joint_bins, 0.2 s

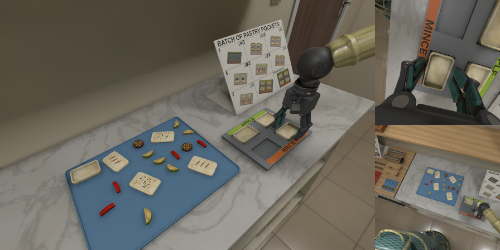R joints 145 63 19 126 -82 -62 -44, 559 -388 34, 0 0 -100, 100 3 0, 68. Torso joints 615. Base. Camera 333 173 499, 64 -41 -65, -57 -82 -6

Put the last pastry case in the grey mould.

131 128 128 128 130 126 127 156 128 128 128 128
